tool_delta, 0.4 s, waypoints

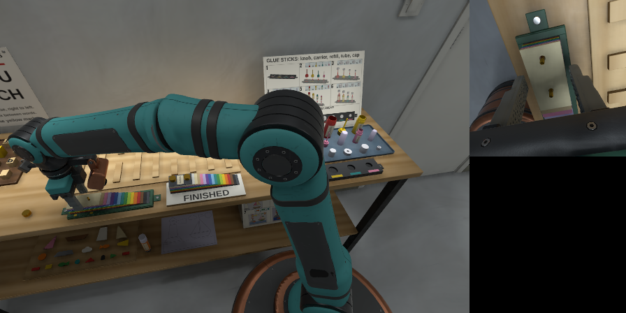R -433 615 430, 1 100 0, -20 0 98, 51. Camera 1448, 2 71 71, 100 -2 0

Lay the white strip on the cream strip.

R497582465496487459503
